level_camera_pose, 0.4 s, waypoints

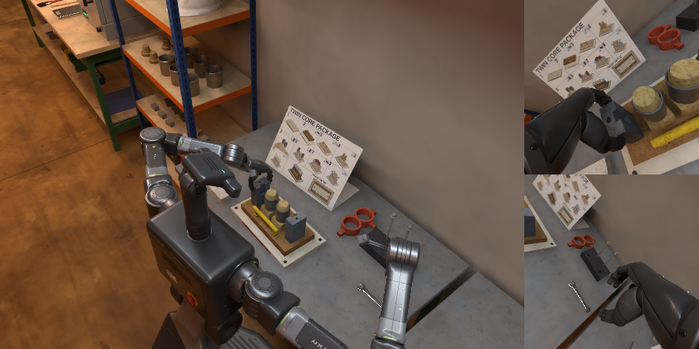R 372 1021 689, 0 100 0, 46 0 89, 50, tips 15 14 124, 23 79 126, 6 80 126, -10 40 66, -22 39 59. L -13 1183 1183, 1 100 -2, -81 0 -58, 62, tips 15 -9 124, 23 -86 125, 6 -86 126, -10 -43 56, -22 -42 51. Base. Camera 2185, 0 69 72, 100 0 0
R593755422500600500546500589050t500500500i500500500m500500500r500500500l500500500 L497796546501600498419500442062t500500500i500500500m500500500r500500500l500500500 B500500500

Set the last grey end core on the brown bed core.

Rl501501500 L497795546501600498419499442071t500505500i500495500m500495500r500501500l501501501
